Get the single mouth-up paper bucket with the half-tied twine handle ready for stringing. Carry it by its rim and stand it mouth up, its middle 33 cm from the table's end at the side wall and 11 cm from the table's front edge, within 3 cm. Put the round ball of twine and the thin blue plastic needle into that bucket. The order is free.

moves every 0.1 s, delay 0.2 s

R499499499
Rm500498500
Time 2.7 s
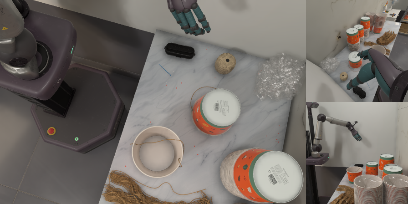C577 R537653346560579507501508400096t515488623i521606624m504606625r487607622l472604602e424589337

Ri498500500m500481499r500489501l500498501
Ri496500500m500456485r500458494l502476507
Ri495500500m502444462r502436467l506446496
Rm502458456r503448447l507438468
Ri498500500m502481468r502475456l504461454
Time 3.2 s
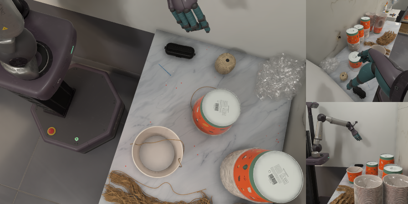C577 R537653346560580507501508400087t515488623i518605624m504574618r487579620l473590608e425589337

Rl502488462
Rm500499493
Rt500501500i499499500m500500495r500501495l501501494
R497502499499498499500t500511501i499489501
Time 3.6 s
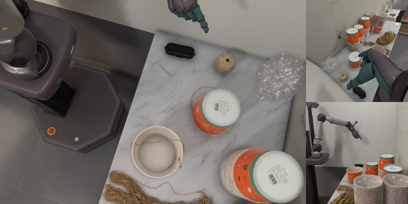C577 R537653346560580507501508400072t515488623i516605624m506543579r490539571l478539563e425589337

R496507499497495498500t500514501l500500499
R494515498493490496500t500514499i500485496
R493522498490486494500t500511493i500487489
R491528497488482493500t500513485i501486483
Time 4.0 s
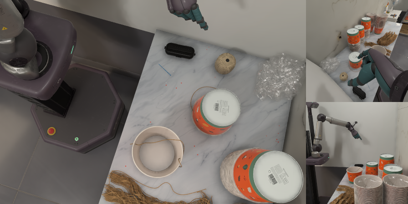C577 R536654346561579507503506400055t515499624i515595625m506544574r490540567l479539560e424588337

R490532497487480492500t500511485i501489487
R490533497486479492500t501512489i502490493
R490534498486479492500t501512495i501490499
R490534498486479492500t501508498i501490500
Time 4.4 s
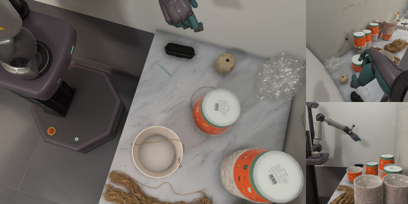C577 R535663345565576509521493403030t516515610i516577608m506544574r490540567l479539560e421588336

R489535498486479492500t501509499i500495500
R489535497485478492500t500501500i500499499
R489535497485478493500t500501499i501495498m500500499r500500498l500500499
R490534497485478493500i500498500m500500501r500500499l501500500
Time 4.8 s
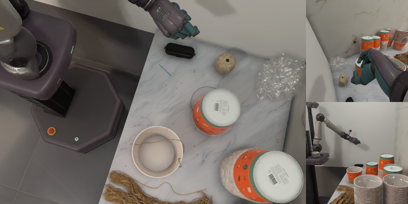C577 R532673345569572512540476412014t517526607i517567608m506543574r490540567l479539560e421588337

R490534497486478492500t501503500
R491534498486478492500t501504499i501496499m500500499l501500500
R491534499486478492500t501510497i502490496m500500497r500500497l500500498
R491534499486477493500t500501499i500498499m500501500r500501500l499500500
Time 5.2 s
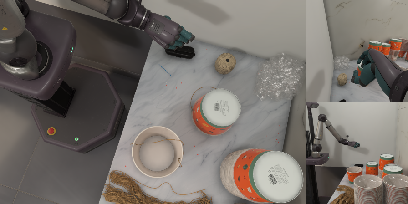C577 R529684344571569516556459428012t517527606i517565608m506543574r490540566l479539559e427589338

R491533499487477494500t500499501i499504501m500500502r500500501l500500501
R491533498487476496500t500496502m500500502
R491533498487476498500
R492532498487476500500i500501501
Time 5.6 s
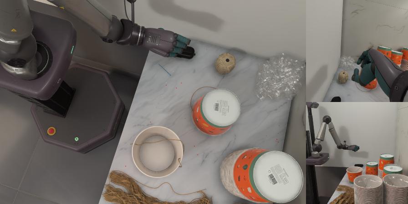C577 R527694344571567522567445450008t517530605i518563607m506543574r490540566l478539559e439594338

R493531498487477502500
R494530498487477504500
R495529498487477505500
R496528498487478507500
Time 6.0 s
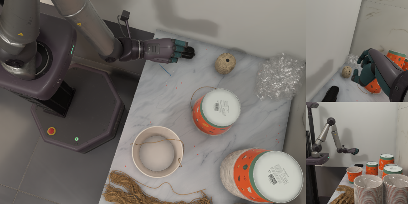C577 R525704343564571529577440476010t518529606i518565608m506543574r490540566l479539560e451600336

R497526498487478508500
R498525498488479509500
R498524499488479509500
R498524498487480510500e508506498
